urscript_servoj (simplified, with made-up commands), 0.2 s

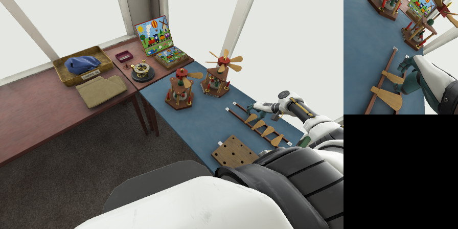R joints -10 65 61 107 -46 -63, 312 -642 48, 0 0 -100, 96 27 0, 40, tips 15 19 125, 24 75 126, 7 75 125, -10 40 66, -21 39 60. Torso joints 442. Base. Camera 57 -30 732, 52 -18 -83, -32 -95 0
servoj([-0.1682, 1.1396, 1.0609, 1.8716, -0.8098, -1.0958])
rq_move(148)
set_thumb([0.015, 0.019, 0.125])
set_index([0.024, 0.075, 0.126])
set_middle([0.007, 0.075, 0.125])
set_ring([-0.010, 0.040, 0.066])
set_little([-0.021, 0.039, 0.060])
set_torso([0.442])
set_base([0.000, 0.000, 0.0000])

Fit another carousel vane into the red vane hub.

servoj([-0.0907, 1.0729, 0.9830, 1.8138, -0.8485, -1.1482])
set_ring([-0.010, 0.040, 0.065])
set_base([0.000, 0.000, -0.0001])
